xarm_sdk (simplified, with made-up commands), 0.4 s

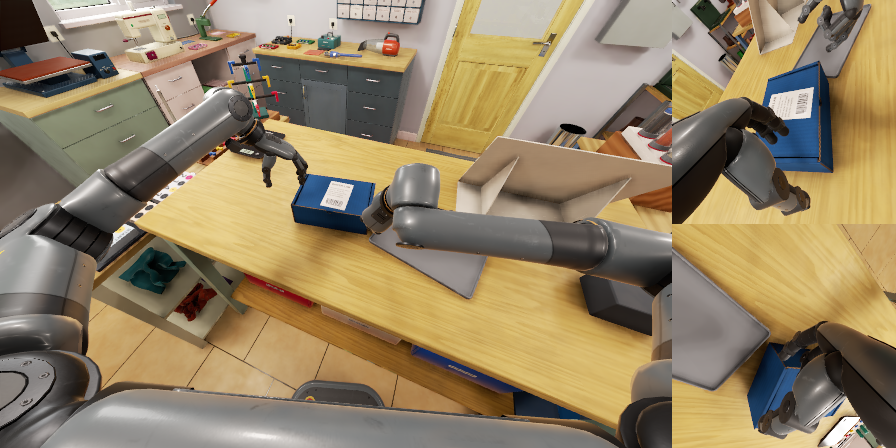R 540 -92 135, 85 -16 -50, -33 57 -75, 48, tips 17 2 124, 28 90 125, 6 44 75, -13 41 66. L 614 182 159, -6 6 -100, -38 92 8, 73, tips 17 -2 124, 28 -91 125, 6 -91 125, -17 -92 121. Base. Head 4 50. Camera 127 5 564, 64 4 -77, 7 -100 0
right.set_servo_cartesian([540.5, -91.5, 134.7, -123.5, 25.6, -116.7])
right.set_gripper_position(427)
right.move_thumb(16.6, 2.2, 123.7)
right.move_index(27.5, 90.2, 124.9)
right.move_middle(5.6, 43.7, 74.8)
right.move_ring(-13.1, 40.5, 66.5)
left.set_servo_cartesian([614.2, 182.0, 159.3, 175.7, -1.8, -157.5])
left.set_gripper_position(644)
left.move_thumb(17.0, -1.8, 123.6)
left.move_index(27.6, -90.9, 124.9)
left.move_middle(5.6, -91.3, 124.7)
left.move_ring(-16.6, -91.6, 121.1)
base.move(0.0, 0.0, 0.0)
head.move(3.9, 50.1)

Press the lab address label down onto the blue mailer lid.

right.set_servo_cartesian([595.5, -149.7, 169.4, -123.9, 25.3, -116.9])
right.move_thumb(16.8, 2.3, 123.8)
right.move_index(27.3, 90.4, 124.9)
right.move_middle(5.6, 43.7, 74.3)
right.move_ring(-13.4, 40.7, 65.9)
left.set_servo_cartesian([637.0, 229.4, 163.2, 179.6, -0.4, -153.3])
left.set_gripper_position(646)
left.move_thumb(17.1, -2.4, 123.6)
left.move_index(27.5, -90.7, 124.8)
left.move_middle(5.6, -91.1, 124.7)
left.move_ring(-16.7, -91.4, 121.1)
